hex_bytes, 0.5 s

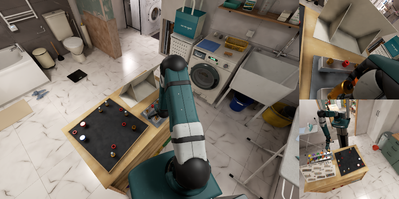R 55 882 549, 0 100 0, -12 0 99, 15, tips 15 26 124, 16 68 126, 6 44 63. Base. Head -18 52. Camera 1001, 0 79 62, 100 0 0

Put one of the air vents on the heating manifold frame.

7F580D829800800800FF1800800800800800800800800800800800800800800
